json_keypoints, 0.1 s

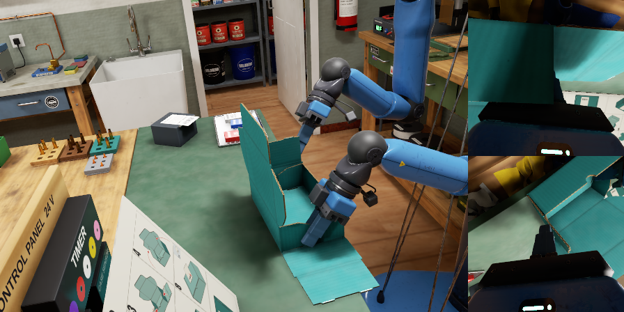R 472 -133 1005, 66 24 -72, 19 86 47, 0. L 575 105 923, 58 -5 -81, 19 98 7, 7. Base. Camera 893 715 1493, -25 -85 -46, -94 33 -11
{"right": {"points": [393.8, -161.9, 1091.2, 470.6, -141.5, 1000.7, 474.4, -124.2, 1010.0]}, "left": {"points": [505.3, 110.6, 1020.4, 577.8, 117.6, 924.1, 572.7, 91.5, 922.1]}, "base": [0.0, 0.0, 0.000]}

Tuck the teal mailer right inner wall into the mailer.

{"right": {"points": [406.5, -165.0, 1099.7, 479.9, -143.5, 1006.6, 483.6, -125.8, 1015.9]}, "left": {"points": [505.2, 109.9, 1012.0, 578.3, 116.1, 916.5, 574.4, 96.4, 914.4]}, "base": [0.0, 0.1, 0.000]}
